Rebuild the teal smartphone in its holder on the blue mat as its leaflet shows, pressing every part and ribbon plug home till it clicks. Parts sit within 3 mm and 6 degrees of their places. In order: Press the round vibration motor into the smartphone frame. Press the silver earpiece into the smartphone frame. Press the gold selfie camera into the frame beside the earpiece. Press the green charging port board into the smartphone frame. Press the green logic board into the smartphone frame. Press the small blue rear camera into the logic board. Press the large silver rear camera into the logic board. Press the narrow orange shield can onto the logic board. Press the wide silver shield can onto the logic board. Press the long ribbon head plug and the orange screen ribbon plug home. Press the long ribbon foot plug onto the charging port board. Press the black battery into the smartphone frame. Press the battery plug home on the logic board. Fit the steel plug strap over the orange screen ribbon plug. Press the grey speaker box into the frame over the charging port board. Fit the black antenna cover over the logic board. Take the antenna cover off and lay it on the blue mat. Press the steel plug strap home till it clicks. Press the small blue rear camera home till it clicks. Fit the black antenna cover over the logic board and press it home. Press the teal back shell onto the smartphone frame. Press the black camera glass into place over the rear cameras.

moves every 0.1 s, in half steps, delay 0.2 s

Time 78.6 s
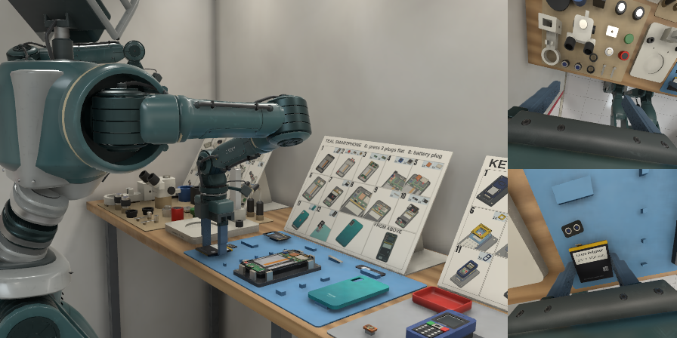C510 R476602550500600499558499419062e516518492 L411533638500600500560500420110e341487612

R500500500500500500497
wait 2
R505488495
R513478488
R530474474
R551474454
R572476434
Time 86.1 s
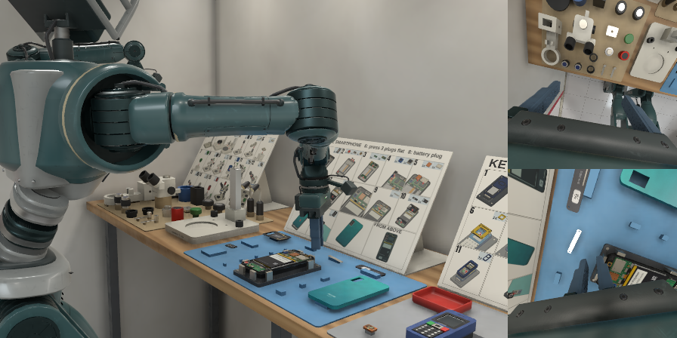C510 R540595533504600497447500415016e524515464 L411533638500600500560500420110e341487612

R535520510505564503500
R525516507504546501500e497508512
R516510503502526500500e498502508
Re499496504
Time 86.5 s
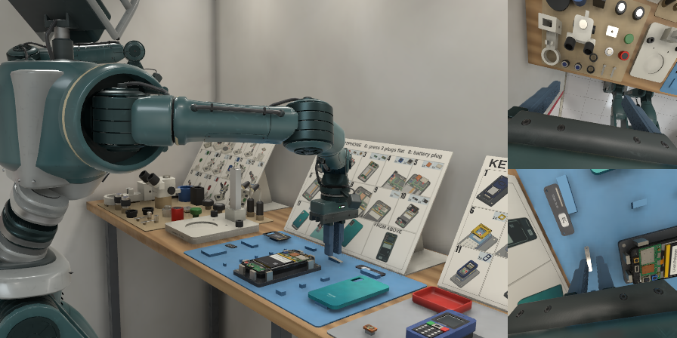C510 R548599536500600500413500451016e523519468 L411533638500600500560500420110e341487612

hold
hold
R498508502
R497512503
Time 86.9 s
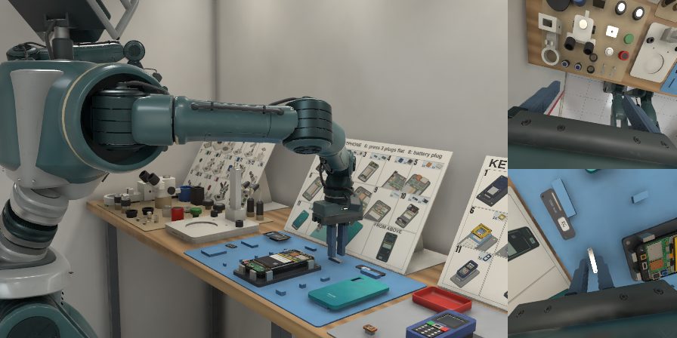C510 R549600536500600500411500454016e523519469 L411533638500600500560500420110e341487612

R500512502
R500510500
hold
hold
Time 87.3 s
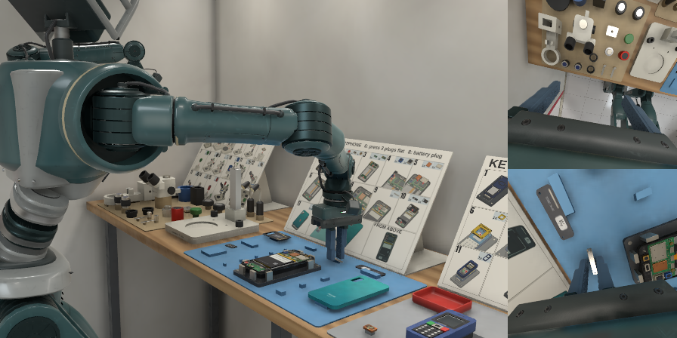C510 R549602536500600500411500454016e523520470 L411533638500600500560500420110e341487612

R500500500500500498491
hold
hold
R500500498500502502500
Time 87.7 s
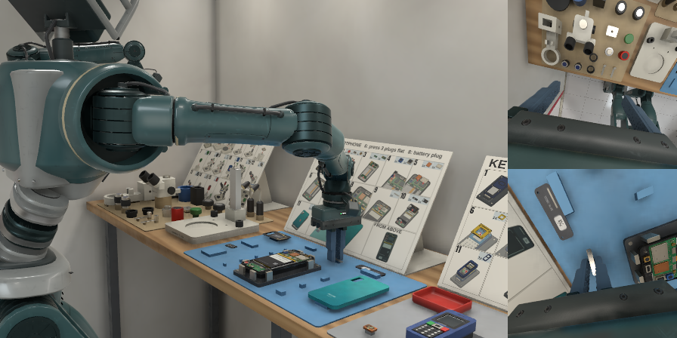C510 R549602536501600500411501454008e523520470 L411533638500600500560500420110e341487612

hold
R500500498500502500497
R500500500500502500505
hold
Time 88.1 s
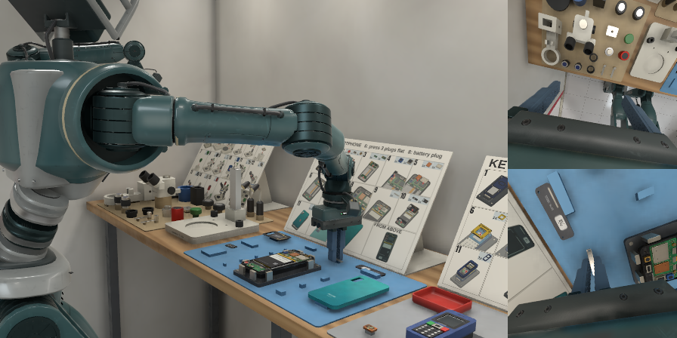C510 R549602536500600500412501453008e523520470 L411533638500600500560500420110e341487612

hold
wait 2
R489480494500502500500
R474460488500498500500
R436446474500494502500
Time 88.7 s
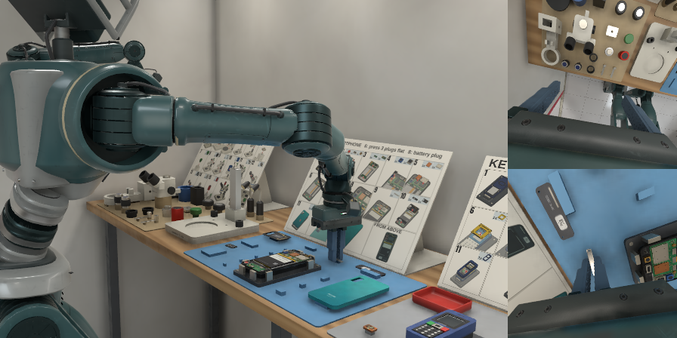C510 R549602536501600500412501453008e523519469 L412533638500600500560500420110e341487612

R421454468500488500500
R447478478500490500500
hold
R498502500
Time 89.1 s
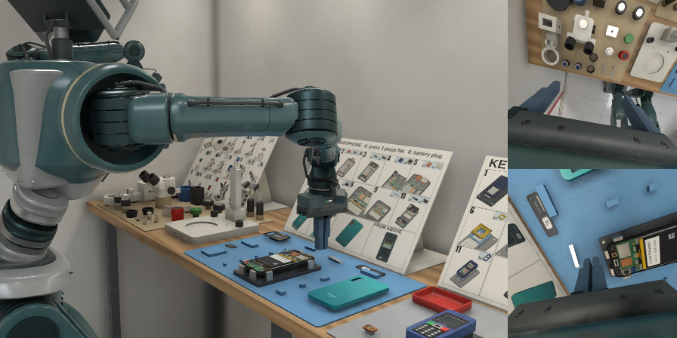C510 R537593531500600500414501449003e524513460 L411533638500600500560500420110e341487612

hold
R500500500
hold
hold
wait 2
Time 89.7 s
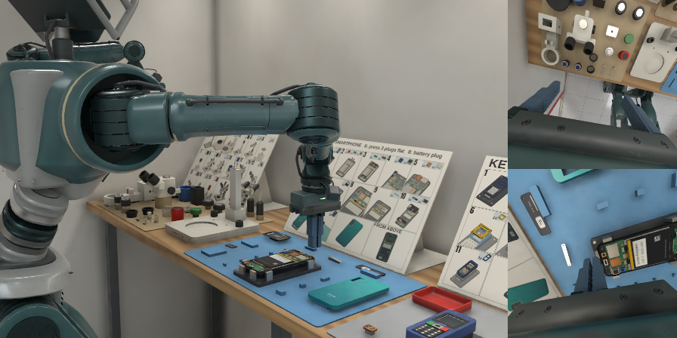C510 R535593530500600500415501448003e524513459 L411533638500600500560500420110e341487612

R512506509500502500513
R524514520500504500500
R535522528500506500500
R542524532500508500500
R539524529500506500500
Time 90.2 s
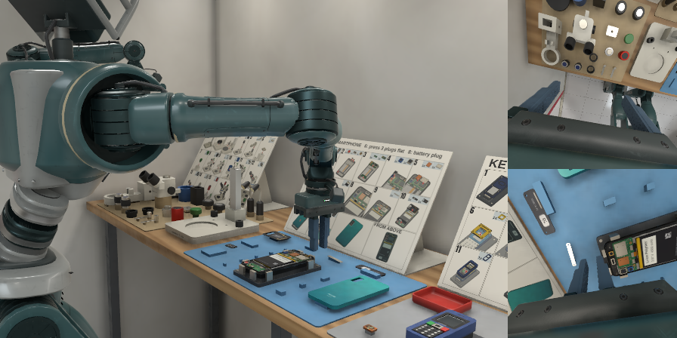C510 R540595534500600500413500450016e524515464 L411533638500600500560500420110e341487612

R528520522500504500500
R516512512
hold
hold
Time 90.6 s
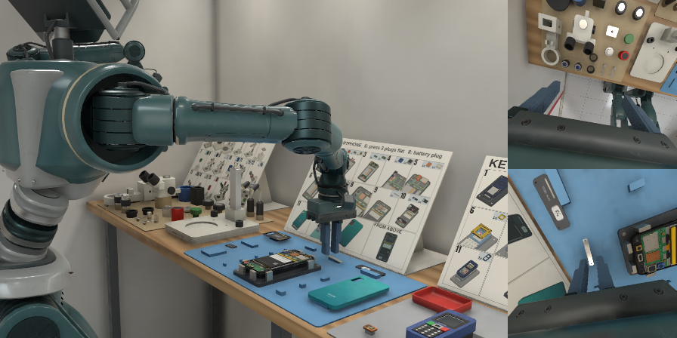C510 R546600539500600500412500453016e523519471 L411533638500600500560500420110e341487612

hold
R500506500500502498500
R500512500
R500514500500502500500
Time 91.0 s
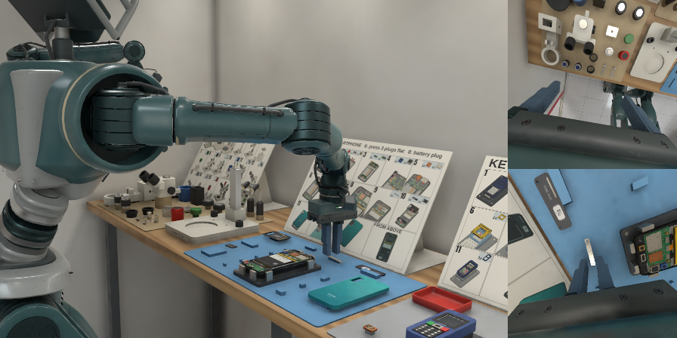C510 R546600539501600501411501454016e523519471 L411533638500600500560500420110e341487612

R500510502
hold
hold
R502500498500500500491
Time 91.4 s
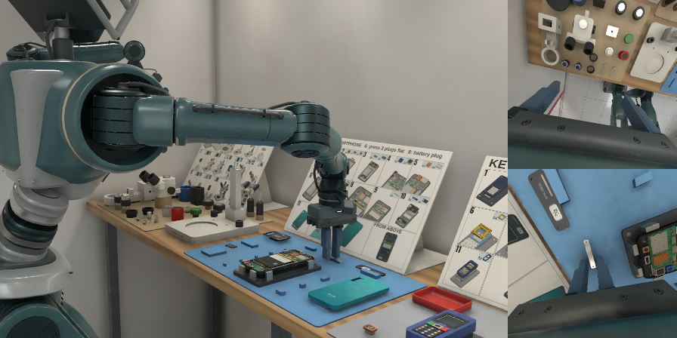C510 R546602539501600501411501454016e523521472 L411533638500600500560500420110e341487612

hold
R500500500
hold
hold
hold
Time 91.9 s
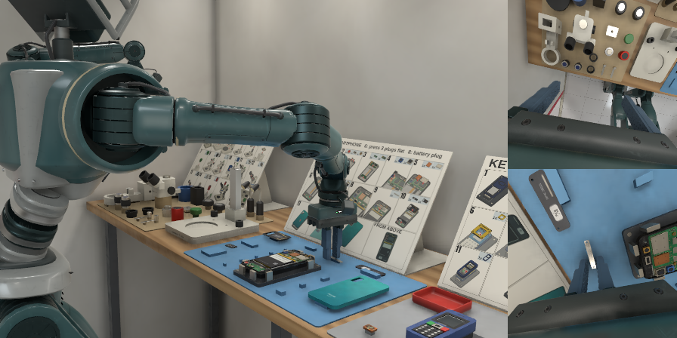C510 R547602539501600501411501454016e523521472 L411533638500600500560500420110e341487612

hold
hold
R500500500500500500497
R500500500500500500505
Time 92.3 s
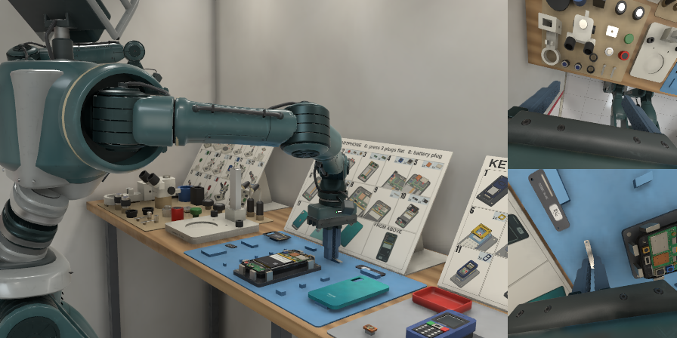C510 R546602539501600500411501454008e523521472 L411533638500600500560500420110e341487612

hold
hold
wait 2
R489480495500500500500
R474460488500498500500
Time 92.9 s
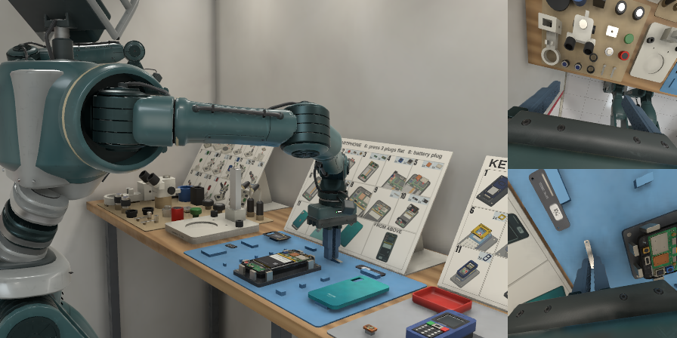C510 R546602539501600500412501453008e523521472 L411533638500600500560500420110e341487612

R440448475500492500500
R415456465500486500500
R404472461500484502500e501466447
R406486461498484502500
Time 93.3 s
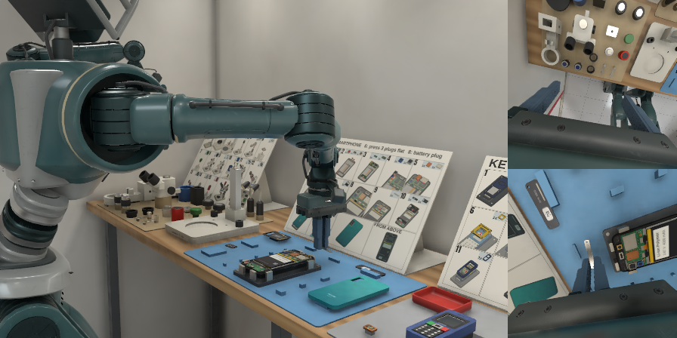C510 R537594535501600501414501450008e524516466 L411533638500600500560500420110e341487612

R433500471498488502500
R461510483
R485518493500498500500
R496520499500498500500
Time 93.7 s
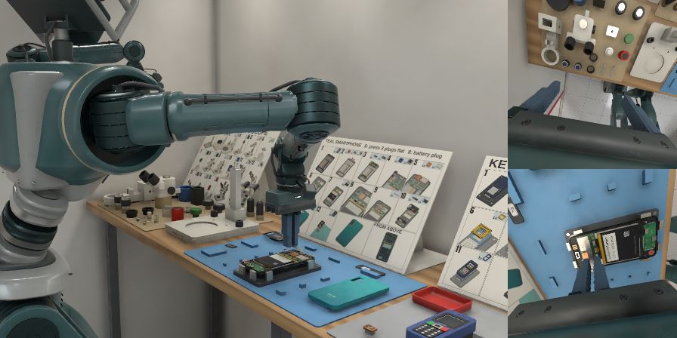C510 R520593527500600500419500442008e524511456 L411533638500600500560500420110e341488612

R500516502
R500512502
R500506500
hold
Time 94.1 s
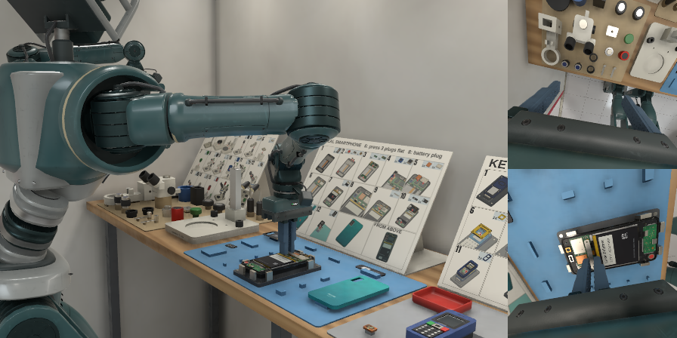C510 R519596527500600500419500441008e524513457 L411533638500600500560500420110e341488612

hold
R500500500500500500510
R500500500500500500505
hold
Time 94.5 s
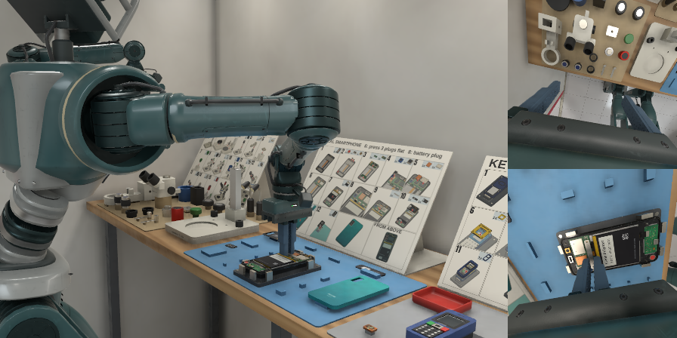C510 R519596527500600500419500441008e524513457 L411533638500600500560500420110e341488612

hold
R500496500
R500492500
R502492498
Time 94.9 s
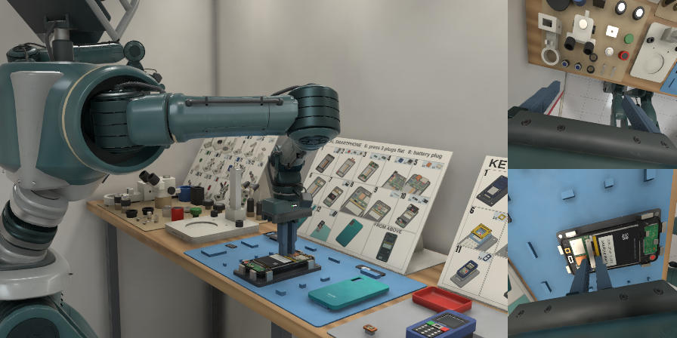C510 R519596527500600500419500441013e524513457 L411533638500600500560500420110e341488612

R507494495
R512498490500500500488
R513502488500502500500
R510506490
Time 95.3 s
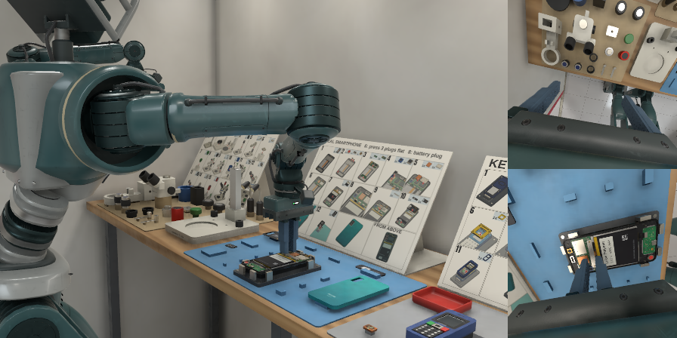C510 R521595526500600500419500441013e524512456 L411533638500600500560500420110e341488612

R505508495
R502510498
R500516500
R500520500
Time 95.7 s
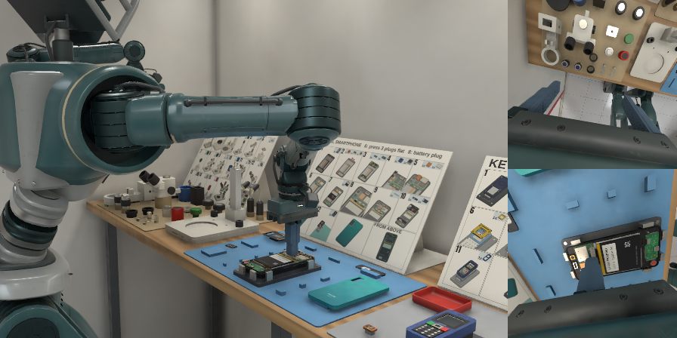C510 R522596525500600500419500442000e524513454 L411533638500600500560500420110e341488612

R500530500
R500534500500500502500
hold
hold
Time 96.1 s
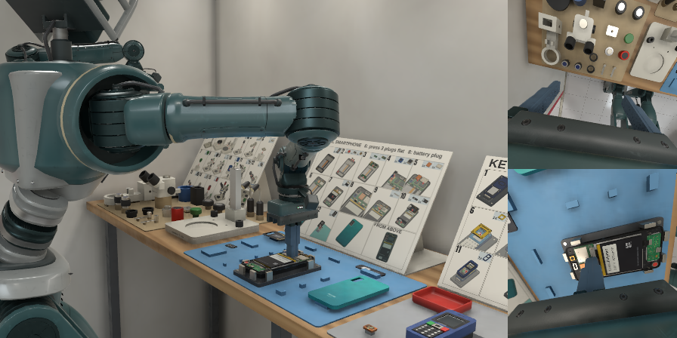C510 R522597525500600501419501441000e524514454 L411533637500600500560500420110e341488612

R500518500
R500504498
R502488498500498500500
R508476500500494498500
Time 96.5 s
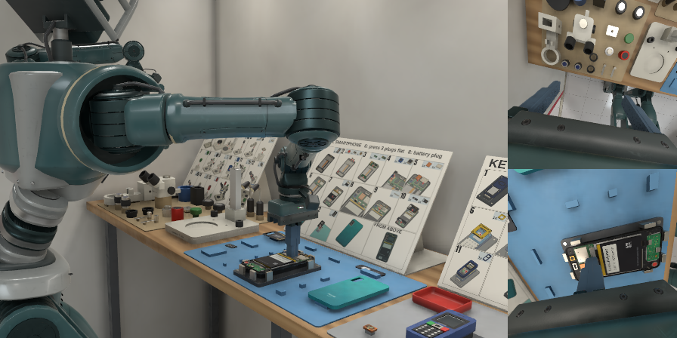C510 R522597525500600500419500441000e524514454 L411533637500600500560500420110e341488612

R518474500500482498500
R531480497500468500540
R548490494498450500540
R563498493498434500540e500498500
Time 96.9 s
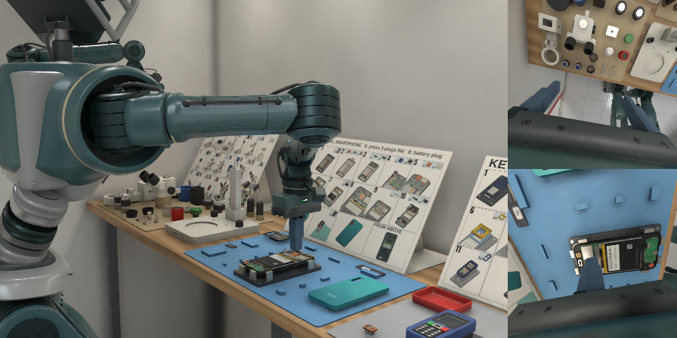C510 R526592525500600501428500430000e524512452 L411533638500600500560500420110e341488612

R575508492500422500540e501506504
R584514490500412500540e501512506
R588516491500406500540e501514515
R586518492500408500540
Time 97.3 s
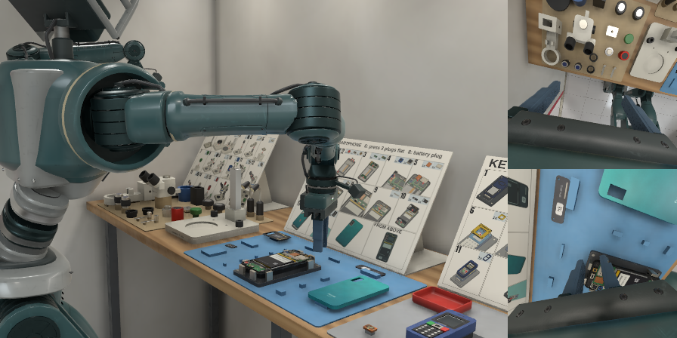C510 R543593523500600500478500403036e524513453 L411533638500600500560500420110e341487612

R577520492500416500536
R568522490500426500500
R553520493500444498500
R540518496500460498500
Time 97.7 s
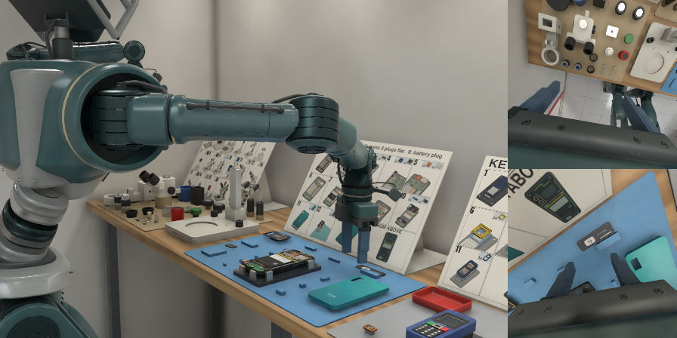C510 R560597521499600500540501408072e524518459 L411533638500600500560500420110e341487612

R523516499500476500500
R510514500500488500500
hold
R500500500500498498500
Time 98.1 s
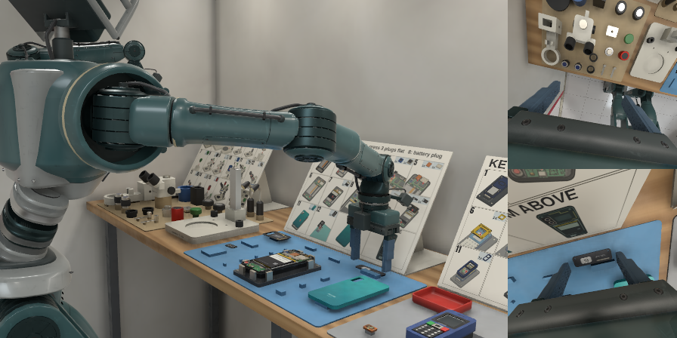C510 R566601521499600500558501418081e524522463 L411533638500600500560500420110e341487612

hold
hold
R502510500
R502518502
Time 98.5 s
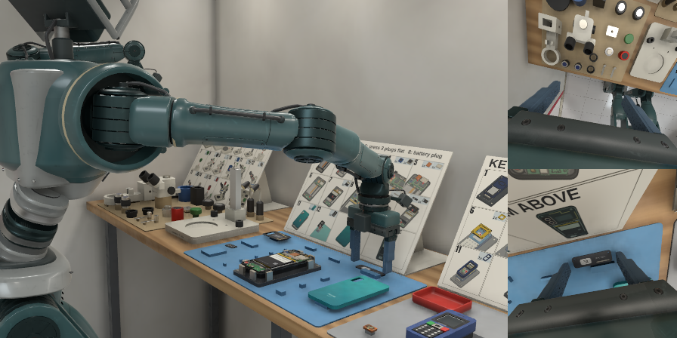C510 R566601521500600501559501419081e524522462 L411533638500600500560500420110e341487612

R500518502
R498512500
hold
hold
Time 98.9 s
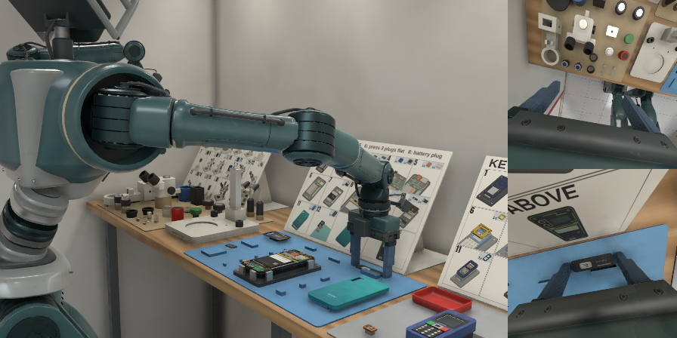C510 R566603521500600501559501419081e524523463 L411533638500600500560500420110e341487612

R500504500500500502488
hold
R498504500500500500500
R498504502
hold
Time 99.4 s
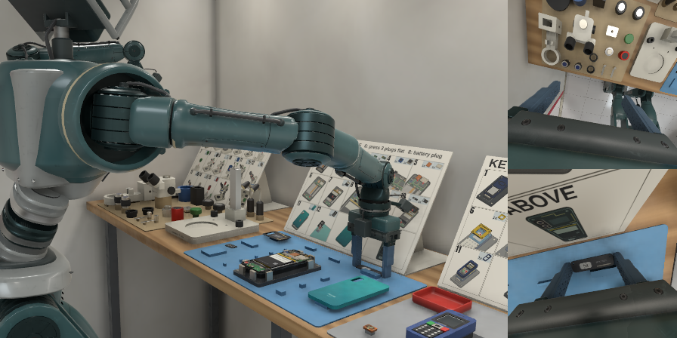C510 R566603521500600500558500419073e524523463 L411533638500600500560500420110e341487612

R498504500500500500496
hold
hold
R500492500
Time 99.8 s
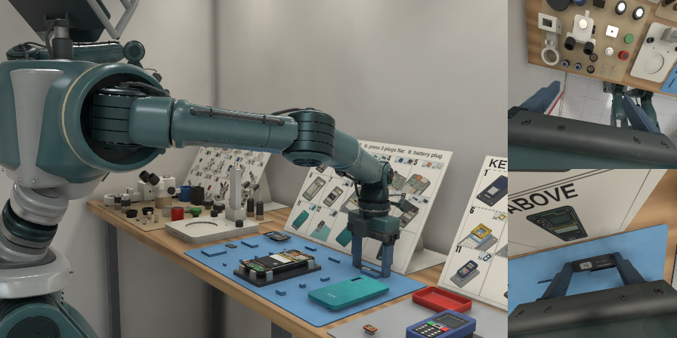C510 R566603521500600501558500419073e524523463 L411533638500600500560500420110e341487612

R496478501
R476468497
R449468491
R423468487
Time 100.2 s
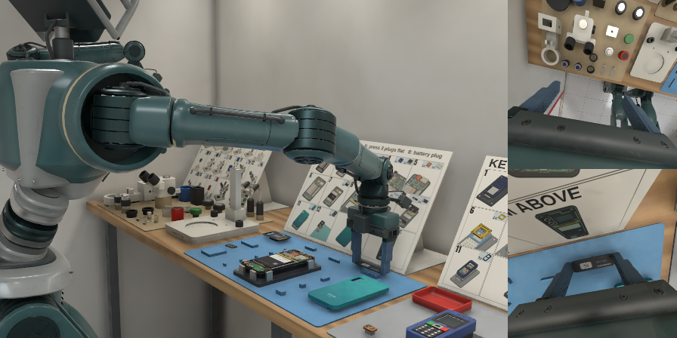C510 R564600521500600500559500419073e524521460 L411533638500600500560500420110e341487612

R403472487
R387476484e495472446 Le500502500
R375482481e493478449
R369486480e492484459
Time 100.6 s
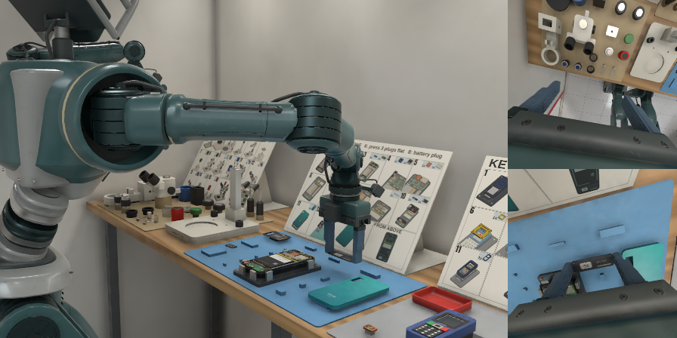C510 R544594517501600500558500419073e523514448 L411533638500600500560500420110e341487612

R373490481e494486472
R381496482
R393500485
R415506486
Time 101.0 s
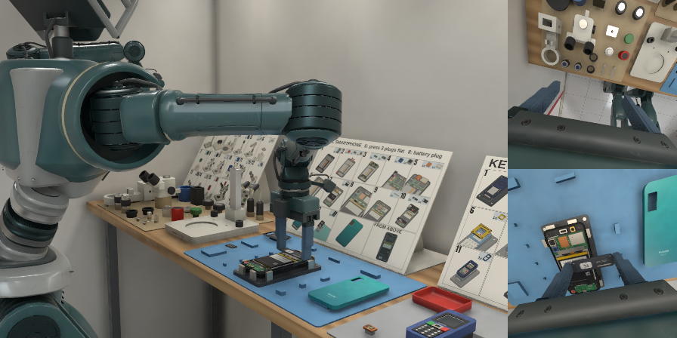C510 R516591512500600500558500419073e522512441 L411533638500600500560500420110e341487612

R439512489
R468518495
R490522500
R500518502
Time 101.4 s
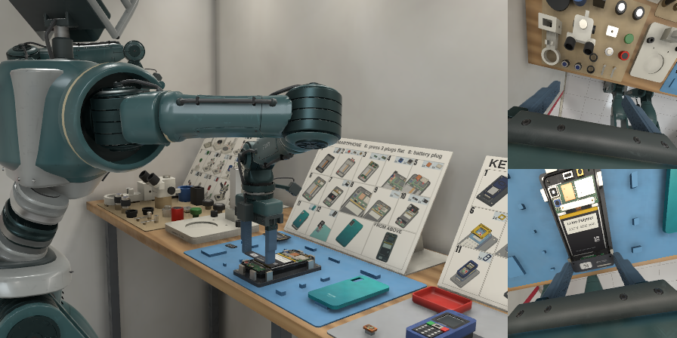C510 R502594510500600499558500419073e522513441 L411533638500600500560500420110e341487612

R500512500
R500506500
hold
hold
